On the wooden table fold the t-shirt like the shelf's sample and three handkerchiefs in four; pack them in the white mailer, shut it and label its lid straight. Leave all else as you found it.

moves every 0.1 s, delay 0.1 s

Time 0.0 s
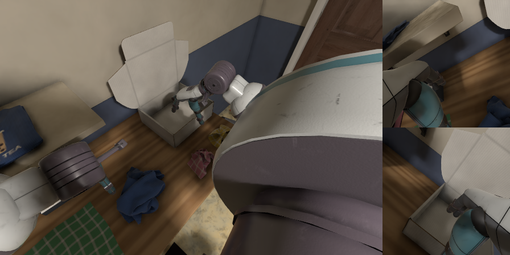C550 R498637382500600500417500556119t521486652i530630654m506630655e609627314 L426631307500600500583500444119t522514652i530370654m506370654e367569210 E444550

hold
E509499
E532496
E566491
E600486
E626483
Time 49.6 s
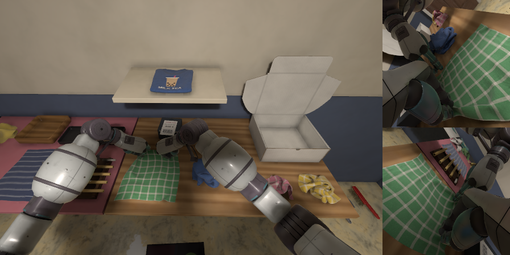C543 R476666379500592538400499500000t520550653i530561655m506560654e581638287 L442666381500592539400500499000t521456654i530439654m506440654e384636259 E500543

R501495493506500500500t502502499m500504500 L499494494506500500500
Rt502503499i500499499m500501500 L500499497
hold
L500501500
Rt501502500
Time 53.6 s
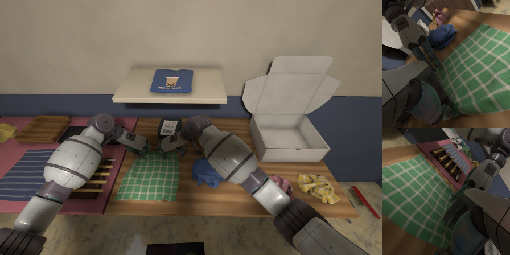C543 R479670383500597525400500499062t521517653i530599655m506599654e579635292 L440674387500598520400500500000t521456654i530439654m506440654e389632273 E500543

hold
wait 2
R498501502498500500500 L499500500
R495503504496500500500 L498500500
R492505507494501500500 L497500501
R489507508493501500500 L497500501
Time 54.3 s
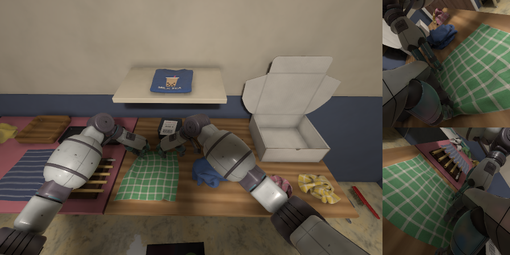C543 R478671385500598520400500499062t521517653i530599655m506599654e576634294 L439674387500598520400500500000t521456654i530439654m506440654e389632273 E500543

R489507509492500500500 L497500501
R489507509492500500500 L496500500
R492507508491501500500 L495500501
R494506507491501500500 L493500501499499501500
R497505505493500500500 L493499501
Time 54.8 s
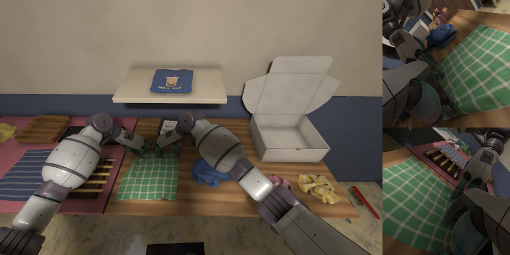C543 R473675388500600504400500500062t521517653i530599655m506599654e566630301 L437674388500598520400500500000t521456654i530439654m506440654e388631273 E500543

R498504503495500500500 L494500501500500500500
R499502502497500500500
hold
R500500500
hold
hold
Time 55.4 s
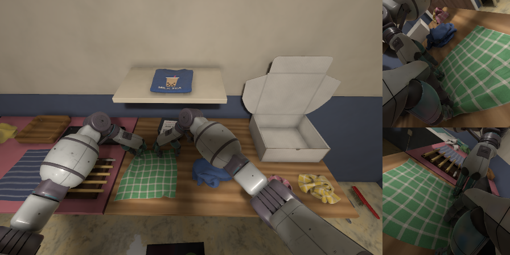C543 R472676389500600499400500500062t521517653i530599655m506599654e564628303 L435674388500598520400500500000t521456654i530439654m506440654e387631273 E500543

R500502500
R500503500
R500504500
R500504500
hold
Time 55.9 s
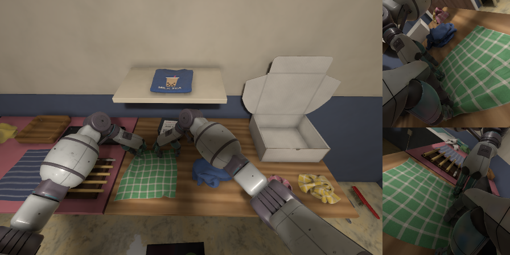C543 R472676389499600500400499500061t521517653i530599655m506599654e564628303 L435674388500598520400500500000t521456654i530439654m506440654e387631274 E500543

hold
R500504500t501500501m500501501
hold
hold
Rt501504500i500496500m500497500
R500504499500500499500t500505500i500495500m500495500
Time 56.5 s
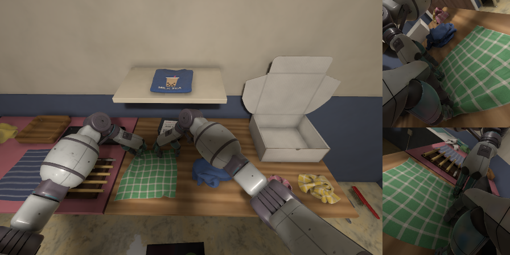C543 R472676389500600500400500500061t521517654i530598655m506598654e563628303 L435674388500598520400500500000t521456654i530439654m506440654e387631274 E500543

R499504499i500495500
R499504500t500505500i500495500m500495500
R499504500t500504500i500495500m500495500
R499504500t500505500i500495500m500495500
R498504500500500499500i500495500m500495500
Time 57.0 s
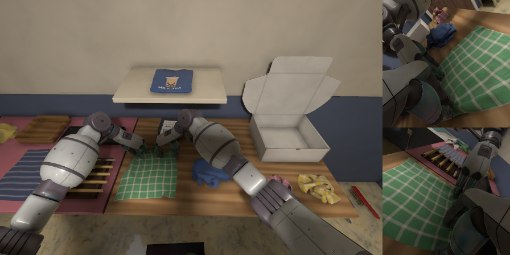C543 R471676389500600500400500500050t521521654i530593655m506590654e563628304 L435674388500598520400500500000t521456654i530439654m506440654e387631274 E500543

R498504500t500506500i500495500m500495500
Rt500505500i500495500m500495500
R499504500500500499500t500506500i500495500m500495500
R499504500t500506499i500494500m500495500
R499504500500500498500t500506499m500495500
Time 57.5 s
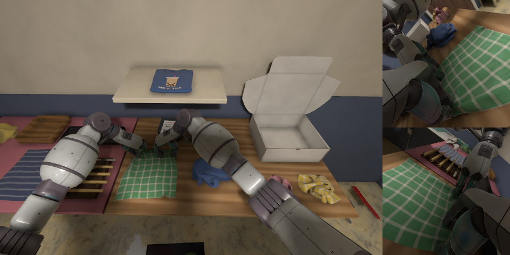C543 R470676389500600500400500500037t521528654i530588655m506583654e562628304 L435674388500598520400500500000t521456654i530439654m506440654e387631274 E500543

R500504500t500506500i500494500m500495500
R500504500i500494500m500495500
R500504500t500504500i500494500m500495500
R500504500t500505500i500493500m500495500
R500504500t500505500i500493500m500495500
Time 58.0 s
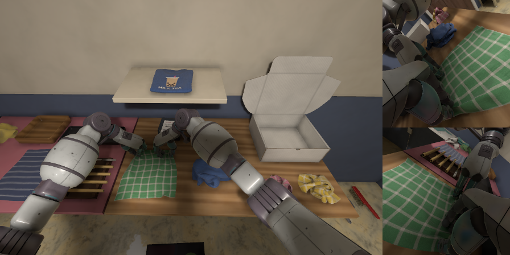C543 R469676389501600500400501500023t521535653i530582655m506576655e561628304 L435674388500598520400500500000t521456654i530439654m506440654e387631274 E500543

R500504500500500498500t500505500i500493500m500495500
R500504501t500505500i500492499m500495500
R500504501t500505500i500492499m500495500
Rt500505500i500493500m500494500
R500504500t500505500i500494500m500494500
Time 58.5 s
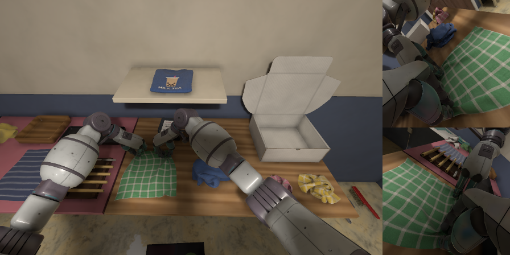C543 R468676389502600500400502500007t522543654i530572655m506568655e560627305 L435674388500598520400500500000t521456654i530439654m506440654e388631274 E500543

R500504500500500498500t500505500i500494500m500494500
Rt500505499i500493499m500494499
Rt500506499i500493499
Rt500505500i500494499
Ri500499500
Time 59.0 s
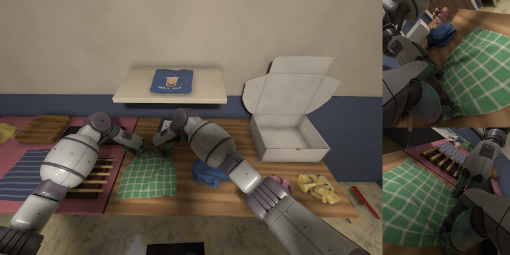C543 R468676389503600500400503500000t521547654i530565655m506563655e560627305 L435674388500598520400500500000t521456654i530439654m506440654e388631274 E500543

Rt500505499i500495499m500497499
Rt501511496i500490497m500495498
Rt501516494i499486495m501493497
Rt502517494i499487495
hold
hold
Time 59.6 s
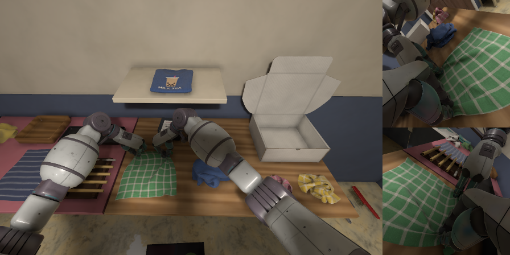C543 R468676389503600500400503500000t521548654i529564655m506562655e560627305 L435674388500598520400500500000t521456654i530439654m506440654e387631274 E500543

R501503500500500500500
R502502499502500500500 L499500500
R502500498505500501500 L499499499
R502497496509499502500 L499498498
R503493494512499502500 L499497497
R503490491513499502500 L499494495502500500500
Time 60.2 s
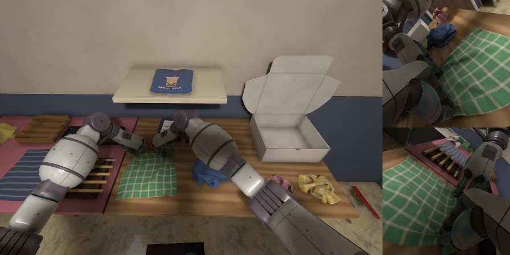C543 R468675388502600507400502500000t521548654i529564655m506562655e563629302 L435673387500598520400500500000t521456654i530439654m506440654e387631273 E500543

R503488491512500502500 L499492493504500500500
R503488489511500501500 L498490491506500500500
R503486489510500500500 L497488490508500500500
R503486488509500500500 L497486488509500501500
R504485487509500500500 L497485487509500501500
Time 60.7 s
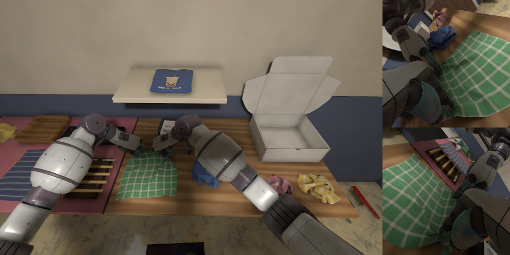C543 R470668384500596529400500499000t521549653i530564655m506561655e574635293 L434668384500596529400500500000t521455654i530439654m506440654e382632264 E500543

R503486485509500500500 L498485486509500500500
R503486485509500500500 L498486485509500500500
R503487485507500500500 L498487484507500500500e492504476
R503489484505500500500 L497488483506500500500
R503489483504500500500 L497489483505500500500
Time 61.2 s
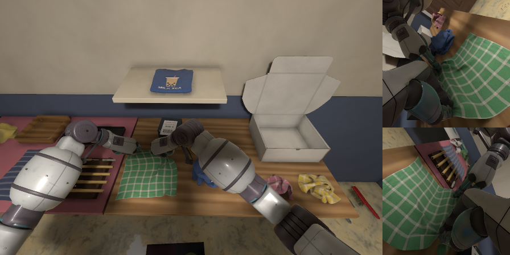C543 R471660377499590543400500499000t521549653i530565655m506561655e581638287 L433660377499590543400500499000t521455654i530438655m506440654e377634252 E500543

R502490482504500499500 L497490482505500500500
R502491482505501499500 L497490482504500500500
R503491483505501500500 L497491482504500500500
R503492486503500500500 L498492485504500500500
R503495490502500499500 L498495489
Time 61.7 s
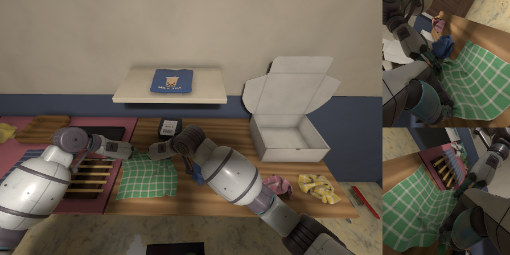C543 R472654367499586551400499499000t520550653i530565656m506562656e586641282 L433654368500586551400500500000t521455654i530438655m506439654e372633241 E500543

R502498496 L498497495501500501500
hold
R502501502500501500500
hold
hold
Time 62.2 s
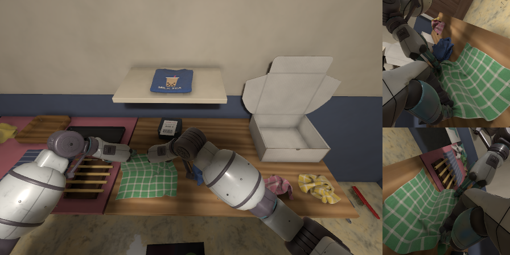C543 R472653365499585552400499499000t520551653i530565656m506563656e586641280 L433653365500585552400500500000t521455654i530438655m506439654e372633239 E500543

R502500501
hold
hold
R501502497502501499500 L498502497502500500500
R501502492504501499500 L498503492504500500500
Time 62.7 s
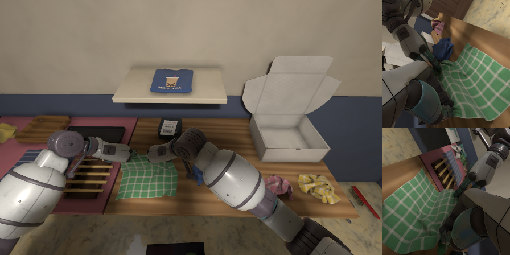C543 R472653365499585553400500499000t520551653i530565656m506562656e586641280 L433653365500585553400500500000t521455654i530438655m506439654e372633238 E500543

R501504485506501499500 L499505485507499500500
R501504481508500500500 L500506481509499500500
R501506480509500500500 L500509479510500501500e504507461
R500508481510501499500 L500509480510500501500
R500511482509501499500 L500511481509499500500
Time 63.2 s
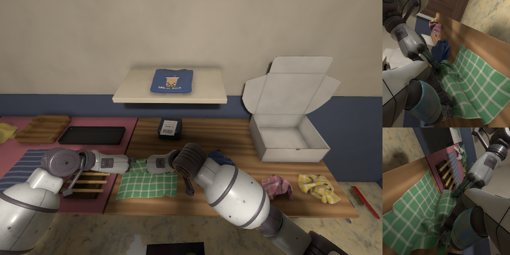C543 R471655357500576565400500499000t520551653i530565656m506561655e589646270 L433656357500576565400500500000t521455654i530438655m506439654e372636221 E500543

R500513482508501499500m500494497 L499513482508499500500
R501513483508500500500 L499514483508500500500
R501515484508500500500 L499515484508500501500
R501517486508500500500 L500516485507500501500
R501517487507500500500 L499517487507500500500
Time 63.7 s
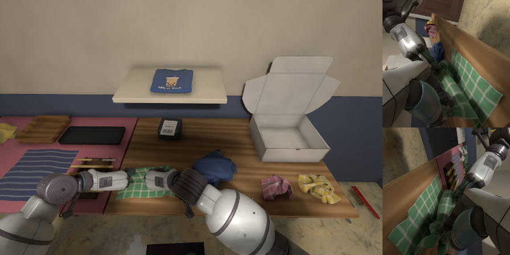C543 R471662348500566575400500499000t520551653i530565656m506560655e592651257 L434662348499566575400500499000t521455654i530438655m506439654e375637204 E500543

R501518489507501500500 L499519489507500500500e510503474
R501519490506501499500 L499519490506500500500e511503476
R501517492505500499500 L499516491505500500500
R501512495504500500500 L499512494504499500500
R501508497 L499508497
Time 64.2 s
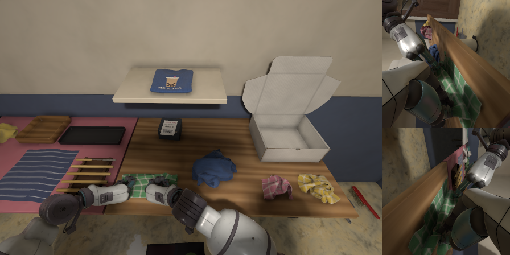C543 R471669344500559581400500500000t520551653i530565656m506560655e594653246 L434670344500558581400500500000t521455654i530438655m506439654e379638194 E500543

hold
hold
hold
R500498504499500499500 L499498503498500501500
R500494508497500500500 L499493507496500501500
R500488513494501500500 L500487512494500500500
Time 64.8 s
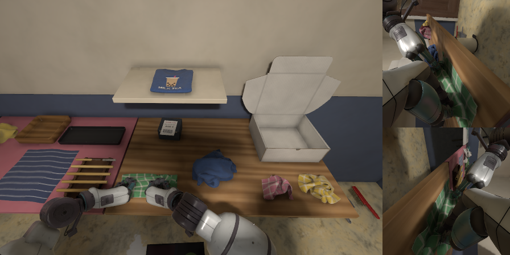C543 R471669344500559581400501499000t520551653i530565656m506560655e593653248 L434670344499559581400500499000t521455654i530438655m506439654e378638196 E500543

R499486517492501500500 L501484515492500500500
R499483520491500500500e492494531 L501482519491500500500
R499484521490500500500e492492532 L501483520490500500500
R500484521490500500500 L500484520490500500500
R500484521490500500500 L500484520490500500500
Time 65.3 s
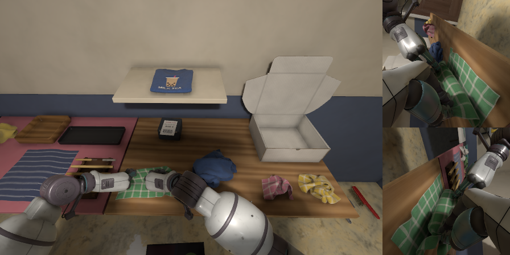C543 R471661352500570571400500500000t520551653i530565656m506559654e590649263 L434661352499570571400499500000t520455654i530438655m506440654e374637213 E500543

R500488520489500500500 L499488520489500499500
R500490522490501500500 L499490521490500499500e498498541
R500494522492500500500 L500495522492500500500e502499537
R500499522493500500500 L501499522493500500500e504500533
R501501523494500500500 L500501523494500500500
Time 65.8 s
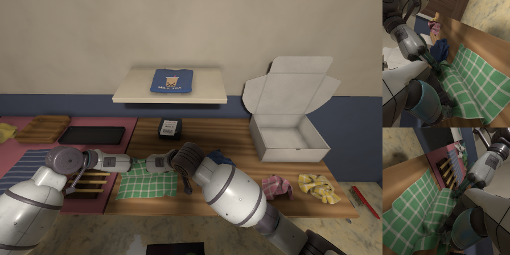C543 R471657362500581559400500500000t520551653i530565655m506559654e587643276 L434657362500581558400500500000t520455654i530438655m506440654e373636233 E500543

R500504522495500500500 L500505522495500500500
R500504519496500500500 L499505519496500500500
R500503514497500500500 L500503513497500500500
L500501506
L500500501
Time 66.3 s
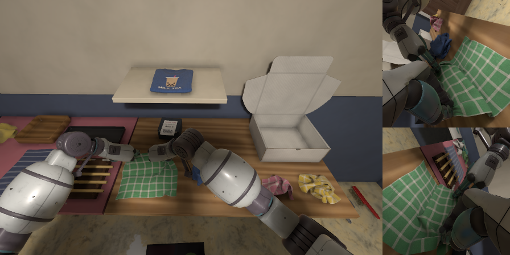C543 R471658372500585552400501500000t520551653i530565655m506559654e584640283 L434659371500585552400500500000t520455654i530438655m506440654e375635243 E500543

R500500499
hold
hold
hold
R500502505499501500500 L500501505499500500500
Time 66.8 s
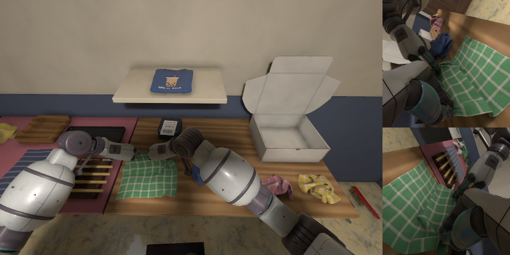C543 R471658372500585553400501500000t520551653i530565655m506559654e584640283 L434659371500585552400500500000t520455654i530438655m506440654e375635243 E500543

R500503510498501500500 L500503511498499500500
R500504517497500501500 L499505518497499500500
R501507522496500501500 L499507522497500500500
R501508524496500500500 L500508524497500500500
R500510524497500500500 L500509524497499500500
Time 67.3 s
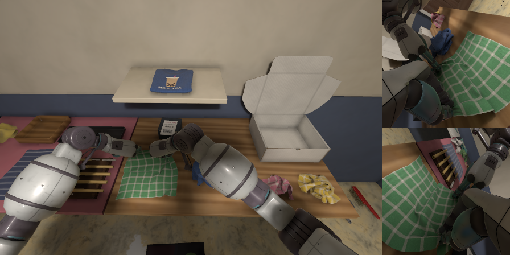C543 R471661379500588548400500500000t520551653i530565655m506559654e581637288 L434661379500587549400500500000t520455654i530438655m506440654e379635253 E500543

R500510523497500500500 L499510523497499500500e513500523
R501511521497500500500 L499511521497500500500e513500522
R501509518498500500500 L500509517497500500500
R500507513498500500500 L500506513
R500502507 L500503507
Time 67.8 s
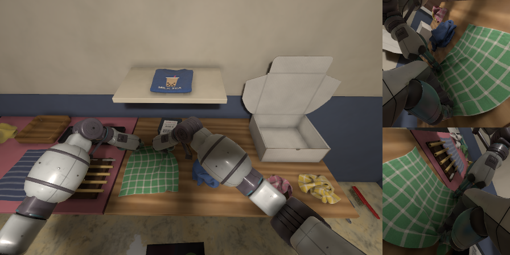C543 R471666389500590544400500500000t520551653i530565655m506559654e576634294 L434667389500590543400500499000t520455654i530438655m506440654e384634263 E500543

hold
hold
hold
hold
R500501500
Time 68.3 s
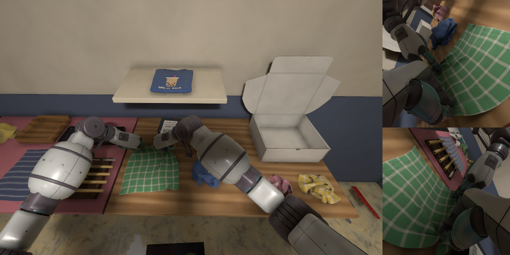C543 R471666391500590543400500500000t520551653i530565655m506559654e576634294 L434667391500590544400500499000t520455654i530438655m506440654e384634264 E500543

R500499498 L499499497
R500497493501500500500 L499497493
R500493487502500500500 L499493487501500500500
R500491482503501500500 L500490482503500500500
R500489478504500500500 L500489478503500500500
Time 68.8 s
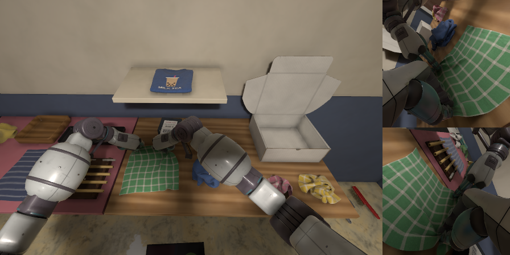C543 R471665387500590545400500500000t520551653i530565655m506559654e578636291 L434665387500590544400500499000t520455654i530438655m506440654e382634259 E500543

R500489477503500500500 L500488477503500500500
R501489478503500500500 L500488478503500500500
R500490478504500500500 L500489478504501500500
R500490477505500500500 L500489477505501500500
R500489477506500500500 L500489477505500500500
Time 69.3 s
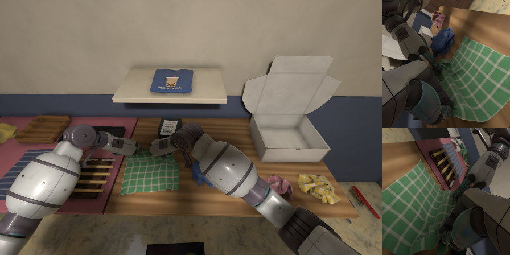C543 R470659376500586551400500500000t520551653i530565655m506559654e584639285 L434659376500586551400500500000t520455654i530438655m506440654e376634246 E500543

R500490479505500500500 L500490479505500500500e495502476
R500492484504500500500 L500492485504500500500
R500495491e500505492 L500496491
R500498497e498503495
Re499501499 L499500500500500500500
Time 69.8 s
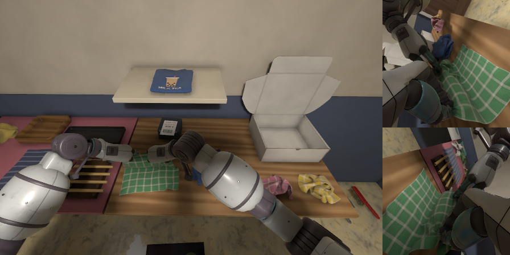C543 R471654368499582557400500500000t520551653i530565655m506559654e585642280 L434655368500583556400500500000t520455654i530438655m506440654e374635238 E500543

hold
hold
hold
hold
hold
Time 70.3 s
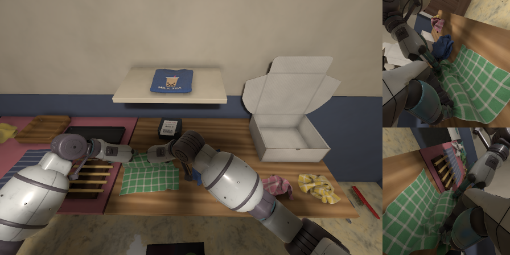C543 R471655368500582557400500500000t520551653i530565655m506559654e585642280 L434655368500583556400500500000t520455654i530438655m506440654e374635238 E500543

R501505500503500500500 L501505499503500500500
R501509500506500500500 L501509497506500500500
R501515498509500500500 L502515494509500500500
R501516497511500500500 L502517492512500500500
R502520493512500500500 L502521489513500500500
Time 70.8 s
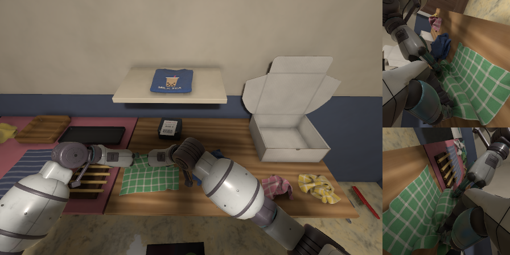C543 R471660368500576565400500500000t520551653i530565655m506559654e587644274 L435660366500576566400500500000t520455654i530438655m506440654e376638229 E500543

R502519490512500500500 L502520487513500501500
R501518486512500500500 L501518487512500501500
R501517485512500500500 L501517486511500500500e510506466
R501518484511500500500 L501518484510500500500e510505467
R501517485509500500500 L501517484509500500500e508503469
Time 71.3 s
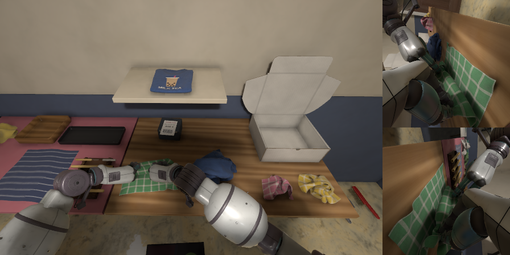C543 R472668363500562578400500500000t520551653i530565655m506559654e590650262 L435668361500562579400500500000t520455654i530438655m506440654e379641215 E500543

R501514487507500500500 L500513487507500501500e505501476
R500509491505500500500 L500509491505500500500e504501484
R500505495 L500506495503500500500
R500502498501501500500 L500503499
hold
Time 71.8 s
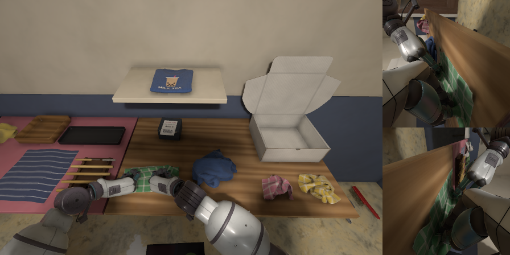C543 R472672358500554584400500500000t520551653i530565655m506559654e590653250 L435673356499554584400500499000t520455654i530438655m506440654e382642203 E500543

R500501500
hold
hold
R501500498501500500500 L500500498
R501500496 L501500495501500500500
R501499493503499500500 L501500491502500500500
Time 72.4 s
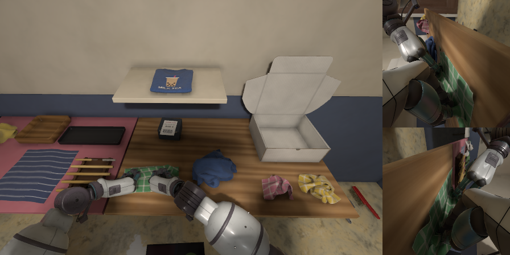C543 R472673357500554584400500500000t520551653i530565655m506559654e590654249 L435673355499554584400500499000t520455654i530438655m506440654e382641202 E500543

R501498492504499500500 L501499489503500500500
R501500490504500500500 L501499489504500500500
R501500490503500500500 L501500489504500500500
R500502489503500500500 L500502489504500500500
R500501490504500500500 L500502489503500500500
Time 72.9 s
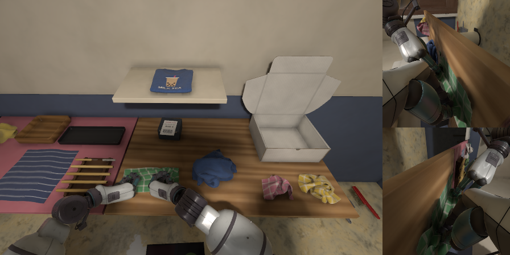C543 R472672353499549587400500499000t520551653i530565655m506559654e591655243 L436672350499549587400500499000t520455654i530438655m506440654e382640195 E500543

R500502490 L500502491503500500500e503499488
R500501493502500500500 L501501494e503500492
L501501497e502500496
hold
hold
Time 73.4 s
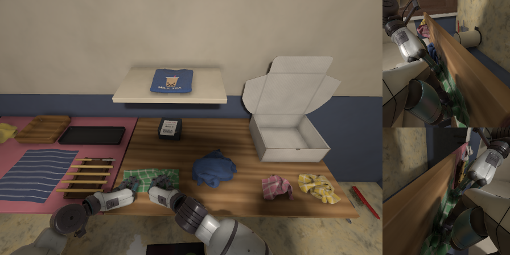C543 R472673350499545589400500499000t520551653i530565655m506559654e591656238 L436673347500546589400500499000t520455654i530438655m506440654e382639191 E500543

L500500500
hold
R501500501 L500499502
R501499504 L500500505
R500499508 L500499508
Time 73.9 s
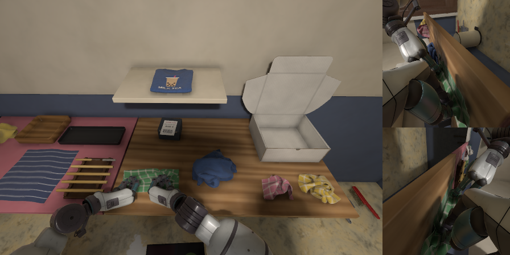C543 R473673350499546589400500499000t520551653i530565655m506559654e591656239 L436673347500546589400500500000t520455654i530438655m506440654e382640192 E500543

R500499510 L499499509501500500500
R500499510500501500500 L499499510
R500499509 L499499510
R500499507 L499498509
R500499506 L499499506
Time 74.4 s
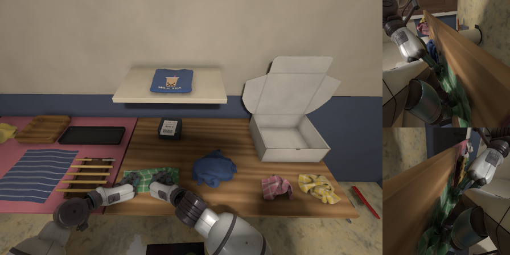C543 R472672354500546589400500500000t520551653i530565655m506559654e590655242 L436672352500545589400500500000t520455654i530438655m506440654e382641196 E500543

R500500503
hold
L500500500
hold
hold
